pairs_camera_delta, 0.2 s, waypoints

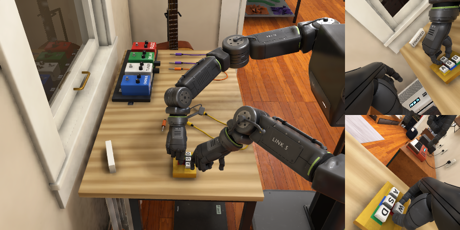R 28 142 1029, 1 77 63, -5 63 -77, 9, tips 12 25 104, 13 55 105, 5 37 55, -9 35 48, -18 34 44. L 95 144 867, 1 78 63, 100 0 -2, 46, tips 13 0 105, 13 -79 105, 6 -37 62, -8 -34 55, -18 -33 50. Base. Camera 801, -1 -78 -63

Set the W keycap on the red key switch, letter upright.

R: position x=+0 y=-5 z=-4 rotation rx=-0.1 ry=-0.4 rz=-0.2 grip=+1 thumb thumb_x=+0 thumb_y=+0 thumb_z=+0 index index_x=+0 index_y=+0 index_z=+0 middle middle_x=+0 middle_y=+0 middle_z=+1 ring ring_x=+0 ring_y=+0 ring_z=+1 little little_x=+0 little_y=+0 little_z=+0 | L: position x=+1 y=+0 z=+0 rotation rx=-0.2 ry=-0.5 rz=-0.6 grip=+1 thumb thumb_x=+0 thumb_y=+0 thumb_z=+0 index index_x=+0 index_y=+0 index_z=+0 middle middle_x=+0 middle_y=+0 middle_z=+0 ring ring_x=+0 ring_y=+0 ring_z=+0 little little_x=+0 little_y=+0 little_z=+0 | base forward=+0 left=+0 turn_left=+0.0
